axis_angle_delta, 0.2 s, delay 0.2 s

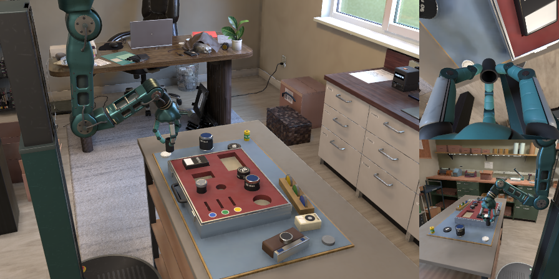R 342 44 122, 0 1 -100, -83 -55 0, 29, tips 0 -23 152, 20 11 152, -20 11 152. Base. Camera 15 -1437 885, 28 85 -45, 95 -32 -1

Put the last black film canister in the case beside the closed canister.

position: 2.7 -8.0 2.5; rotation: -0.65 0.50 0.58 0.8; gripper: 1.4; thumb: 0.0 0.5 -0.2; index: -0.7 -0.4 -0.3; middle: 0.7 -0.4 -0.3
base: 0.0 0.0 0.0
